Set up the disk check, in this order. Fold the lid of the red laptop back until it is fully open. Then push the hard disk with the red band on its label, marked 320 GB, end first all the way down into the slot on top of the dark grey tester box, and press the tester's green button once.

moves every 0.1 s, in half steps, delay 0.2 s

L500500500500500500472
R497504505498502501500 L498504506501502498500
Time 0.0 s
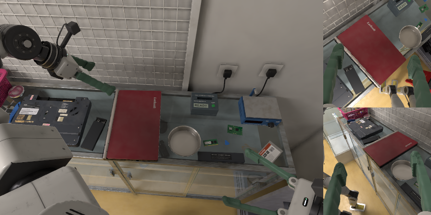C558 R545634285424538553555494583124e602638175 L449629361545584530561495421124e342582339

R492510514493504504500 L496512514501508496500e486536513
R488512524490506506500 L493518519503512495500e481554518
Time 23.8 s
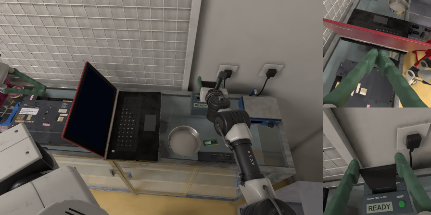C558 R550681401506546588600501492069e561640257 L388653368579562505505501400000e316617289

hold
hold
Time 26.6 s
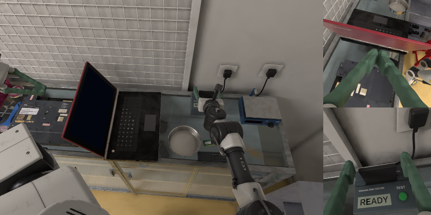C558 R550696400506547588600501492090e559648257 L388653368579562505505501400000e316617289

R491502473500500508500
R483504448502500515500
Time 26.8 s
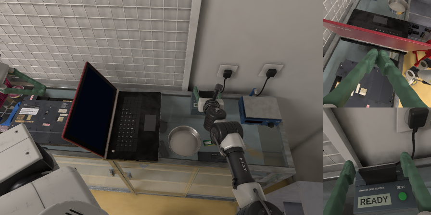C558 R550696400506547588600501492090e559648257 L388653368579562505505501400000e316617289

R483514446502500515500
R489524462501500511500
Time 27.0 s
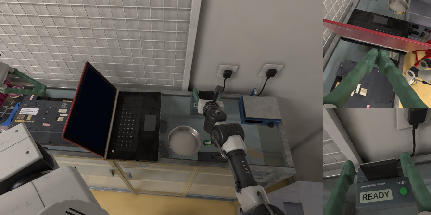C558 R548696394504547588599507492090e565651252 L388653368579562504505500400000e316617289

R492534483
R497538497
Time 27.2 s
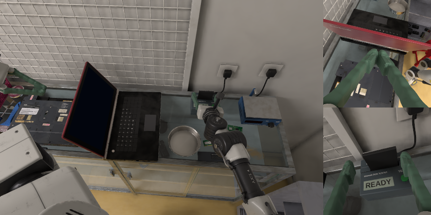C558 R547699390502546589599511492090e568654248 L388653367579562505505501400000e316617289

R498536499
R500524500
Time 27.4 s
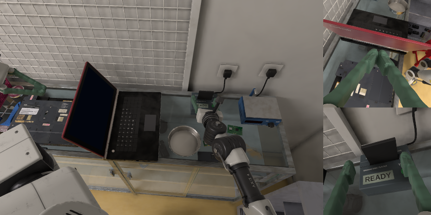C558 R547703389502546589599511492090e568656247 L388653368579562505505501400000e316617289

R501516498
hold
